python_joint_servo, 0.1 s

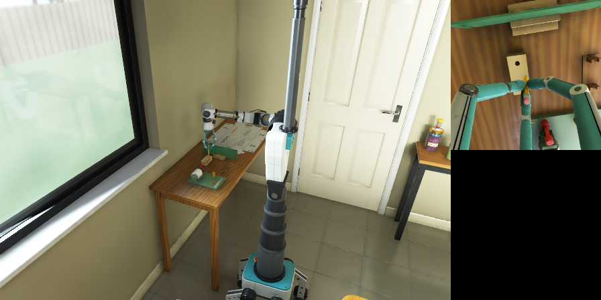R joints 51 54 -45 87 69 -100 -114, 581 -452 921, -3 3 -100, -73 68 5, 2, tips 0 -7 199, 8 3 200, -6 4 200. Torso joints 423. Base. Camera -206 1388 2009, 30 -82 -48, -94 -34 0
arm.servo_j([0.885, 0.949, -0.785, 1.527, 1.213, -1.747, -1.991])
arm.gripper.move(0.002)
arm.move_thumb(0.000, -0.007, 0.199)
arm.move_index(0.008, 0.003, 0.200)
arm.move_middle(-0.006, 0.004, 0.200)
torso.move(0.423)
base.move(0.000, 0.000, 0.000)

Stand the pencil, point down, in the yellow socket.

arm.servo_j([0.816, 0.982, -0.766, 1.752, 1.230, -1.769, -1.814])
arm.gripper.move(0.000)
arm.move_thumb(0.000, 0.002, 0.196)
arm.move_index(-0.001, -0.005, 0.196)
arm.move_middle(0.001, -0.003, 0.197)
